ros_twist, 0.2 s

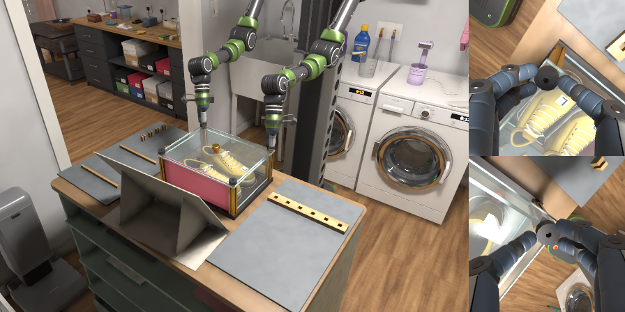R 690 -162 1035, -14 -14 -98, -72 -67 20, 21, tips 0 -20 145, 12 18 147, -12 19 147. L 691 164 1035, -17 -11 -98, 84 50 -20, 22, tips 0 21 145, 12 -18 146, -12 -18 146. Base. Camera 1722 696 1748, -69 -47 -55, -56 83 0

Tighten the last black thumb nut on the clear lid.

right_twist: {linear: {x: -0.006, y: 0.001, z: 0.003}, angular: {x: -0.06, y: 0.03, z: 2.18}}
right_gripper: {position: 0.030}
right_thumb: {thumb_x: 0.000, thumb_y: -0.019, thumb_z: 0.000}
right_index: {index_x: 0.000, index_y: 0.019, index_z: 0.000}
right_middle: {middle_x: 0.000, middle_y: 0.016, middle_z: -0.001}
left_twist: {linear: {x: -0.005, y: 0.005, z: 0.000}, angular: {x: -0.05, y: 0.03, z: 2.17}}
left_gripper: {position: 0.028}
left_thumb: {thumb_x: 0.000, thumb_y: 0.009, thumb_z: 0.000}
left_index: {index_x: 0.000, index_y: -0.010, index_z: 0.000}
left_middle: {middle_x: 0.000, middle_y: -0.005, middle_z: 0.000}
cmd_vel: {linear: {x: 0.000, y: 0.000}, angular: {z: 0.00}}
